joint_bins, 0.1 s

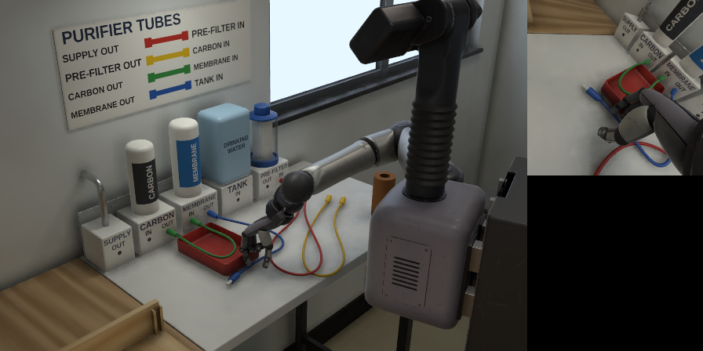R joints 89 68 78 130 -122 -57 76, 427 -107 28, -14 25 -96, 99 3 -14, 18, tips 13 17 104, 13 59 105, 6 37 62, -9 34 55. Torso joints 744. Base. Camera -151 869 767, 45 -79 -42, -87 -49 -1

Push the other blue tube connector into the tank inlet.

128 128 128 128 128 128 128 59 128 128 128 128 128 128 128 128 128 128 128 128 128 128 128 128
